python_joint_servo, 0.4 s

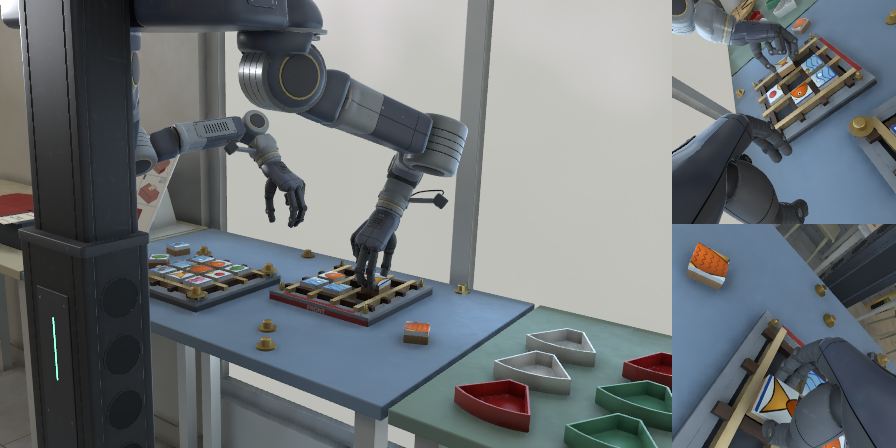R joints 21 68 -96 54 97 -95 -148, 466 -139 56, 10 10 -99, -99 0 -10, 41, tips 15 19 125, 24 74 125, 6 74 125, -10 42 56, -22 42 51. L joints 39 55 -63 66 83 -85 -74, 524 167 124, 0 0 -100, 0 100 0, 49, tips 16 -14 124, 24 -79 125, 7 -79 126, -10 -40 66, -22 -39 60. Torso joints 651. Base. Camera -691 -883 491, 78 58 -23, 60 -80 2
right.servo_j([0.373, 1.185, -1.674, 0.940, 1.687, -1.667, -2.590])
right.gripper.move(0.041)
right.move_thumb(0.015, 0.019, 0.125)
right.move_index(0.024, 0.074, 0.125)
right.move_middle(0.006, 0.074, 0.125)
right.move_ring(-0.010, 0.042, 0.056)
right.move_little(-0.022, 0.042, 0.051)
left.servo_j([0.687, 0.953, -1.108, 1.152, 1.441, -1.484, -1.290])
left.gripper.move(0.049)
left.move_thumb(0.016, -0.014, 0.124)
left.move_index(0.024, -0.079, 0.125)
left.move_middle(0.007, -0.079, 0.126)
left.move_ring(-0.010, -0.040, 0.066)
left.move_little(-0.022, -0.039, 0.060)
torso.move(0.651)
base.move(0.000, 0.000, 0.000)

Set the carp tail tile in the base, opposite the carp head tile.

right.servo_j([0.229, 1.177, -1.674, 0.740, 1.702, -1.744, -2.614])
right.gripper.move(0.026)
right.move_thumb(0.016, 0.028, 0.123)
right.move_index(0.024, 0.070, 0.125)
right.move_middle(0.006, 0.070, 0.124)
right.move_ring(-0.010, 0.042, 0.057)
right.move_little(-0.021, 0.042, 0.050)
left.servo_j([0.687, 0.953, -1.109, 1.153, 1.441, -1.484, -1.289])
left.move_thumb(0.015, -0.014, 0.124)
left.move_index(0.024, -0.078, 0.125)
left.move_ring(-0.010, -0.040, 0.065)
left.move_little(-0.022, -0.040, 0.060)
